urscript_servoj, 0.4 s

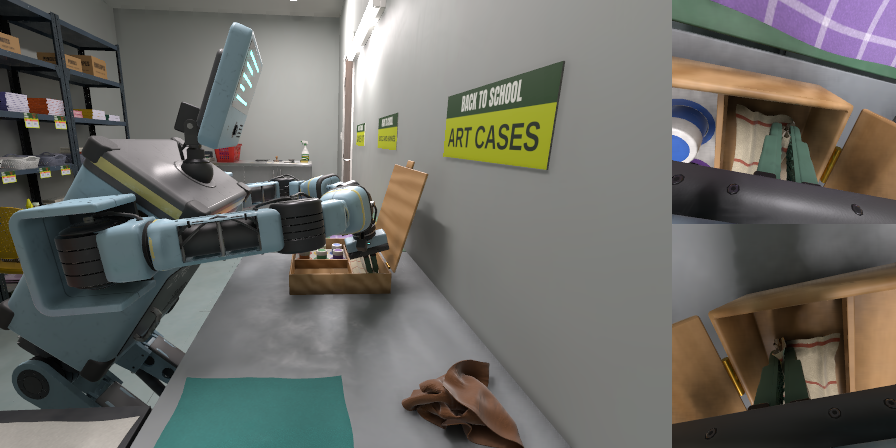R joints 132 -10 -96 64 87 -76 -22, 578 141 29, 25 11 -96, -96 -10 -26, 4. L joints 123 66 -84 107 82 -82 -43, 554 358 28, 26 -2 -97, 96 10 25, 7. Torso joints 273. Base. Camera 495 -791 398, -3 97 -23, 100 3 2
servoj([2.3050, -0.1705, -1.6809, 1.1140, 1.5138, -1.3296, -0.3778]) # right
rq_move(246) # right
servoj([2.1523, 1.1435, -1.4664, 1.8666, 1.4232, -1.4331, -0.7426]) # left
rq_move(238) # left
set_torso([0.273])
set_base([0.000, 0.000, 0.0000])

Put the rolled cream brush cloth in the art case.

servoj([2.3046, -0.1610, -1.6881, 1.1499, 1.5010, -1.3282, -0.3505]) # right
rq_move(255) # right
servoj([2.1416, 1.1544, -1.4680, 1.8891, 1.4157, -1.4248, -0.7301]) # left
rq_move(239) # left
